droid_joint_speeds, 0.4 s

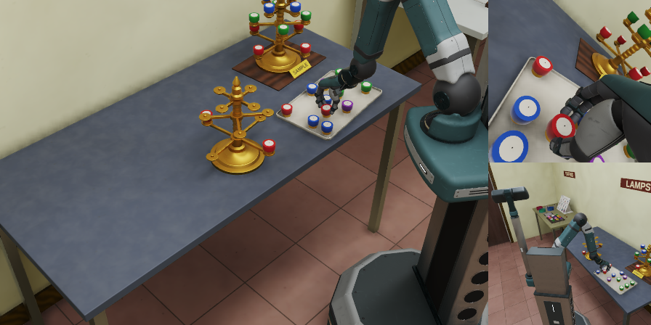R joints 63 35 136 -28 0, 269 -380 58, 0 0 -100, 45 -89 0, 31, tips 15 24 124, 24 71 125, 6 70 125. Torso joints 630. Base. Camera 755 1187 1240, -10 -74 -66, -99 14 0

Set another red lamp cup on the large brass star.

[-0.33, -0.29, -0.11, 0.40, -0.01, 0.83, 0.001, 0.010, -0.005, -0.001, -0.007, -0.002, 0.000, -0.007, -0.005, 0.000, 0.000, 0.000, 0.000]
